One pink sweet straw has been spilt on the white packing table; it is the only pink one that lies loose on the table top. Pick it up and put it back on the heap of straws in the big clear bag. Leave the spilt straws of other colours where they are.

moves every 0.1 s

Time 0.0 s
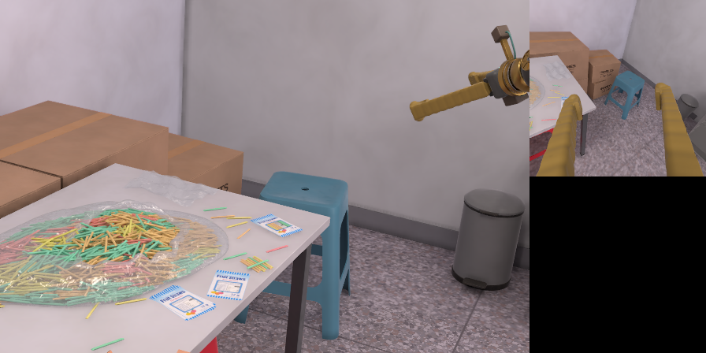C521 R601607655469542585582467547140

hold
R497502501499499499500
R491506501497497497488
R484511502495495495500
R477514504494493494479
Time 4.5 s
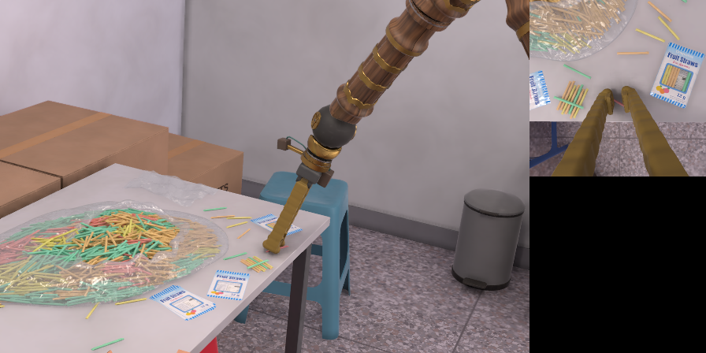C521 R518706669468594512534500594016

R501500501500517500500
R501500501500517500500
R501500501500516500500
R500500501500516500500
R501500501500517500500
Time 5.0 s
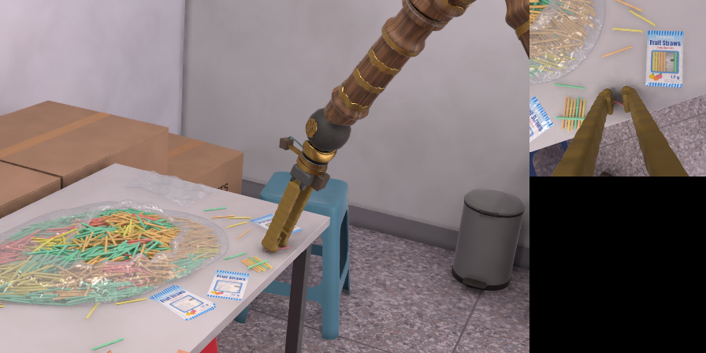C521 R519706670473594521562501578016

R502501502500517501500
R501501501499511501500
hold
R500501500500501500500
hold
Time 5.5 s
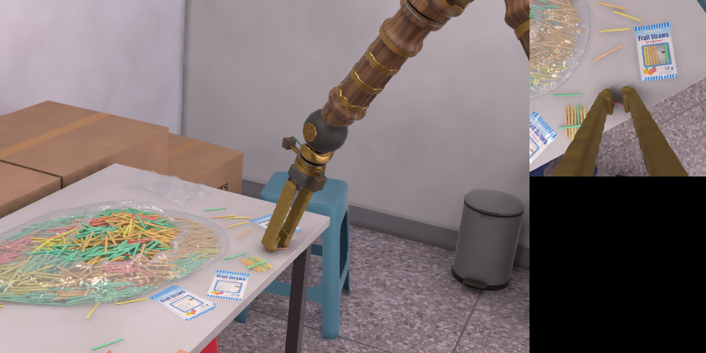C521 R519706670475594524572502569016

hold
R500500500500496500500
R500499500501492500500
R500498500502489500500
R499497500502487500500
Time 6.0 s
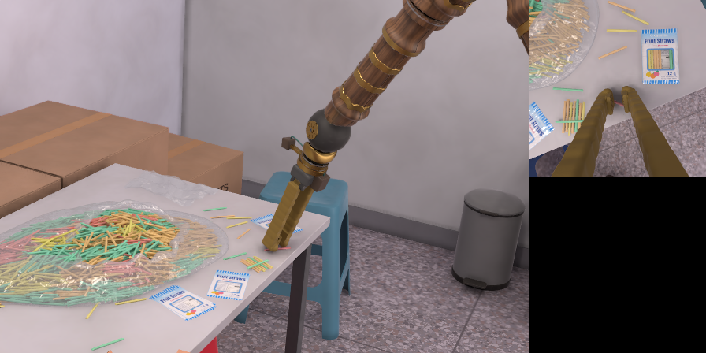C521 R519705670472593522563500578016

R499496500502486500500
R499496500502486501500
R499496500503486501500
R499496500504486501500
R499496500504486501500
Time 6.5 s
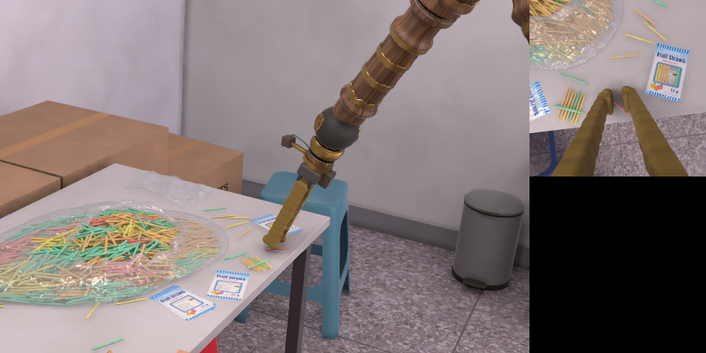C521 R518703670465592519540496592016

R499496500504486501500
R499496500504486501500
R498496500505486501500
R498496501506486501500
R498496501506487501500
